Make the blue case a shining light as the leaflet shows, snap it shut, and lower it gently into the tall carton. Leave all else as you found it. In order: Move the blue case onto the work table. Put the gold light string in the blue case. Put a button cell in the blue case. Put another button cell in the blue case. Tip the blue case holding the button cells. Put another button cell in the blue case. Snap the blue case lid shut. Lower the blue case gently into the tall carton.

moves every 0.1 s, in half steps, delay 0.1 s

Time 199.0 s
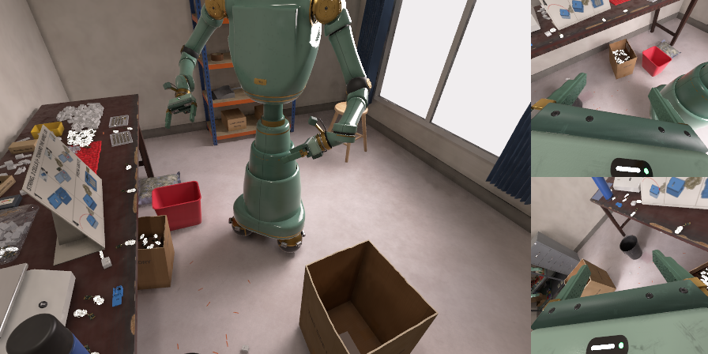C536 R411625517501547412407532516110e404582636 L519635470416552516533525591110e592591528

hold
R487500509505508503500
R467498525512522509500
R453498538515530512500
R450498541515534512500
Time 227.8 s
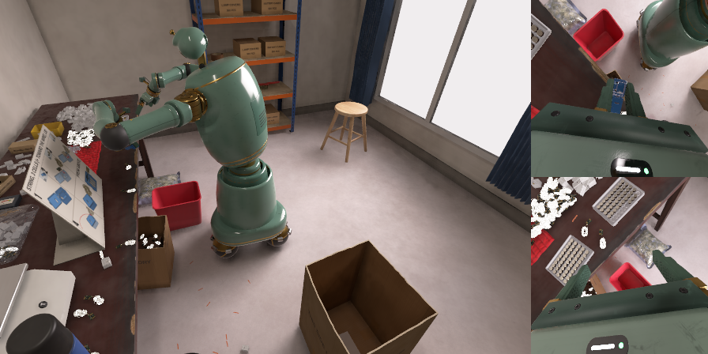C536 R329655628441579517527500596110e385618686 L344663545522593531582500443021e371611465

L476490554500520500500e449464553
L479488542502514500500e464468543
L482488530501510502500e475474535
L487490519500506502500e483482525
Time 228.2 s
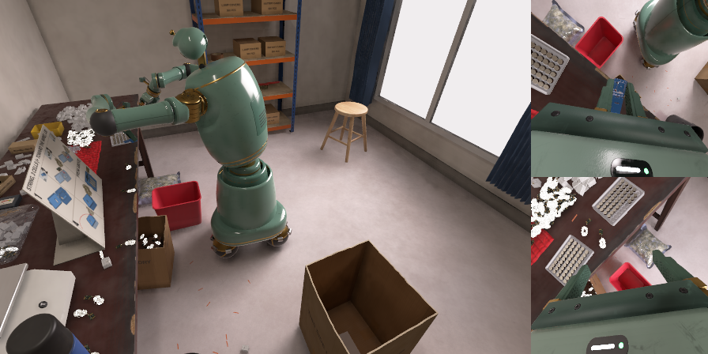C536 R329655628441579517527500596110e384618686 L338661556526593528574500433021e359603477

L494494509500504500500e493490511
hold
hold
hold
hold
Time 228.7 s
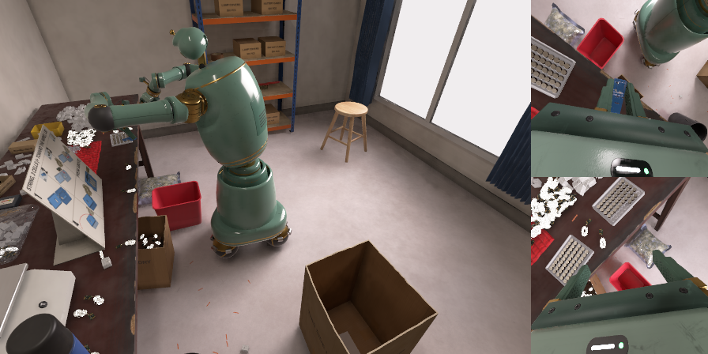C536 R329655628441579516527500596110e385618686 L337660558526593527572500431021e357601480

hold
L501498502
hold
L502498500
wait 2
L462518511
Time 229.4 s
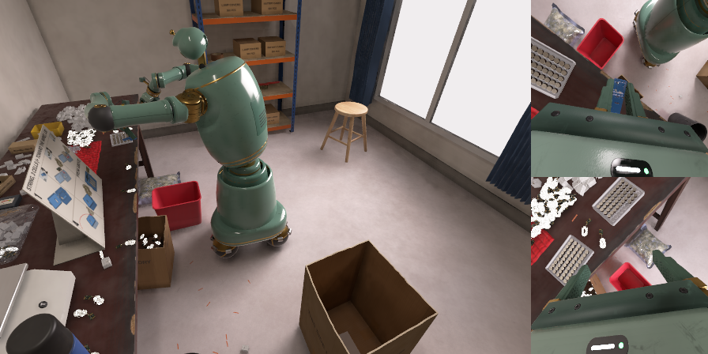C536 R329655628441579516527500596110e385618686 L337660558526593527572500431021e357601481

L424540522
L422550524
L437550519
L465546510
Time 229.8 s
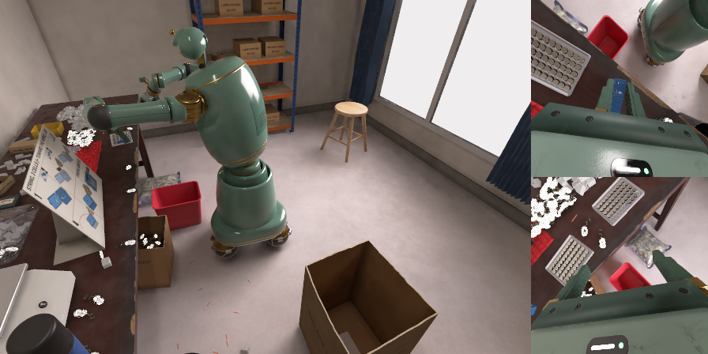C536 R329655628441579516527500596110e385618686 L325667561527592527572499431021e351604489

L487544503
L498532500501500502500
L500520500
L502508500
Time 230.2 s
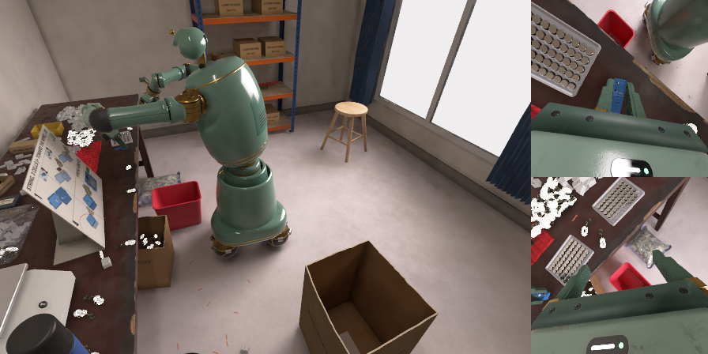C536 R329655628441579516527500596110e385618686 L320676562526593527572500431021e349608493

R498502500500500500476 L502502500500500500513
R477514492
R455526482500500500460
R434538475500502502470 L500488498
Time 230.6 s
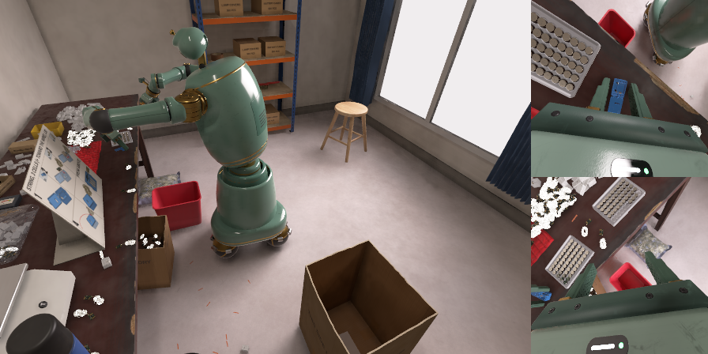C536 R327656627441579516527500596086e384619685 L320678563526593527572500431034e349609493

R421548472500502502483 L499474498
R424552473 L497456497
R439552478 L496440499498500500495
R466544487 L495430505490500499500
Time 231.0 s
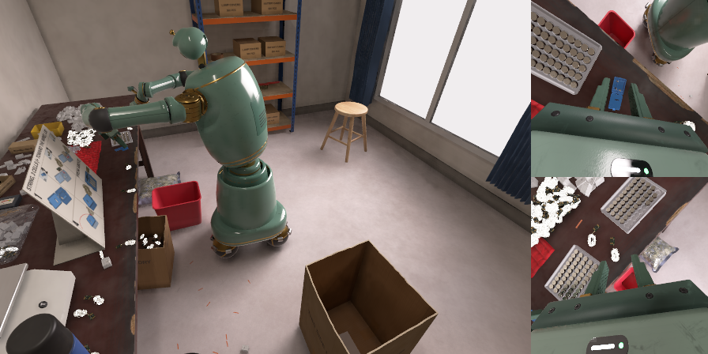C536 R311666622441579517528500596042e379626674 L319673562526593527572500431034e350607492

R486532497 L493426513480500499494
R496516501 L489426520469500498500
L486428523463500499494
L483430525461500498500
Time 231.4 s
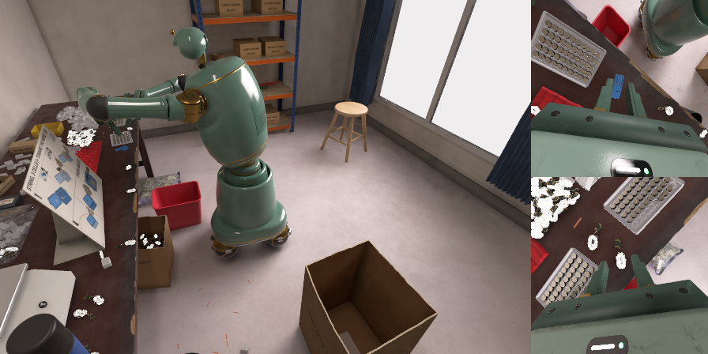C536 R306674620441579517528500596042e379630671 L318657564527595515572490431023e347596501

L483430525461502498495
L485432525463502499500
L488440522469500500500
L492460515480500499500
